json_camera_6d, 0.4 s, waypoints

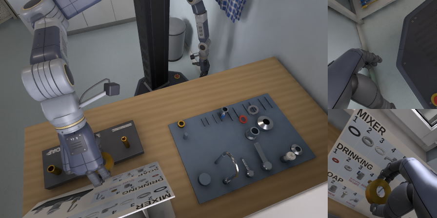R -157 138 474, 1 50 87, 33 82 -47, 46, tips 15 15 124, 24 75 125, 6 75 125, -10 43 56, -22 42 51. L 251 -290 1404, -28 9 96, -51 -86 -6, 96, tips 15 12 123, 21 -106 124, 4 -106 125, -13 -107 122, -28 -104 102. Base. Camera 1505, 0 -50 -86
{"right": {"position": [-0.157, 0.138, 0.474], "rotation": [0.944, -0.289, 0.161, 0.331, 0.817, -0.473], "gripper": 0.046, "thumb": [0.015, 0.015, 0.124], "index": [0.024, 0.075, 0.125], "middle": [0.006, 0.075, 0.125], "ring": [-0.010, 0.043, 0.056], "little": [-0.022, 0.042, 0.051]}, "left": {"position": [0.251, -0.290, 1.404], "rotation": [-0.815, 0.503, -0.286, -0.508, -0.859, -0.062], "gripper": 0.096, "thumb": [0.015, 0.012, 0.123], "index": [0.021, -0.106, 0.124], "middle": [0.004, -0.106, 0.125], "ring": [-0.013, -0.107, 0.122], "little": [-0.028, -0.104, 0.102]}, "base": [0.000, 0.000, 0.000]}

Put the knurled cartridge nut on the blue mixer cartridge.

{"right": {"position": [-0.223, 0.099, 0.489], "rotation": [0.615, -0.686, 0.390, 0.789, 0.531, -0.311], "gripper": 0.031, "thumb": [0.018, 0.047, 0.116], "index": [0.022, 0.059, 0.121], "middle": [0.006, 0.059, 0.121], "ring": [-0.010, 0.043, 0.056], "little": [-0.022, 0.042, 0.051]}, "left": {"position": [0.251, -0.290, 1.404], "rotation": [-0.815, 0.503, -0.287, -0.508, -0.859, -0.063], "gripper": 0.096, "thumb": [0.015, 0.012, 0.123], "index": [0.021, -0.106, 0.124], "middle": [0.004, -0.106, 0.125], "ring": [-0.013, -0.107, 0.122], "little": [-0.028, -0.104, 0.102]}, "base": [0.000, 0.000, 0.000]}
